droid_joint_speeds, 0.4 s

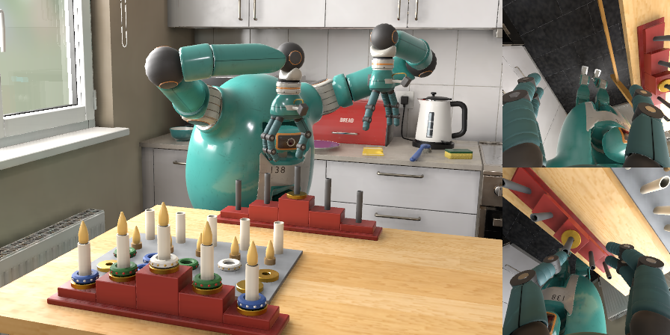R joints 110 75 -72 124 -65 93 -8, 348 -185 198, 0 -1 -100, -14 -99 1, 57, tips 0 -38 146, 12 37 147, -12 37 147. L joints 111 69 -62 117 -62 101 -1, 350 155 250, 1 0 -100, 19 -98 1, 126, tips 0 75 145, 12 -74 147, -12 -74 147. Torso joints 475. Base. Camera 1485 -1167 467, -78 60 -20, 61 79 1

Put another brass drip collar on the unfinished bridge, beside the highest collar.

[-0.16, 0.71, -0.01, -0.04, -0.01, 0.10, -0.79, 0.54, 0.000, 0.000, 0.000, 0.000, 0.000, 0.000, 0.000, 0.000, 0.000, 0.01, 0.01, 0.01, 0.00, 0.01, 0.01, 0.00, 0.00, 0.000, 0.000, 0.000, 0.000, 0.000, 0.000, 0.000, 0.000, 0.000, -0.003, 0.000, 0.000, 0.000]
